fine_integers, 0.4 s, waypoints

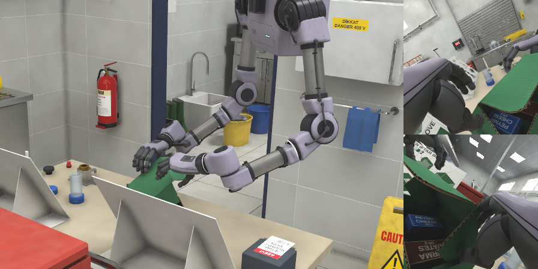R 449 -60 124, 34 46 -82, 62 54 57, 45, tips 14 21 123, 24 84 125, 5 78 124, -14 80 122, -35 81 109. L 420 172 193, 25 -47 -85, -72 50 -49, 47, tips 15 -18 124, 23 -80 126, 5 -80 125, -14 -82 122, -36 -83 110. Base. Camera 806 1745 857, -27 -91 -30, -96 28 4
44947,-6030,12427,11389,26332,8895,4537,1449,2069,12326,2388,8409,12525,500,7803,12430,-1377,8047,12190,-3510,8059,10945,41964,17154,19278,-13075,26945,-8579,4688,1515,-1812,12408,2345,-7971,12554,500,-8029,12540,-1389,-8177,12175,-3552,-8261,10965,0,0,0

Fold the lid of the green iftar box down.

44882,-6052,12334,11403,26347,8819,4079,1491,2107,12329,2286,7786,12507,500,7762,12430,-1386,7947,12188,-3511,8062,10946,40050,13023,21508,-17036,26570,-8224,5877,1513,-1001,12418,2358,-8507,12548,500,-8589,12519,-1400,-8694,12176,-3637,-8628,10969,3,-3,-1
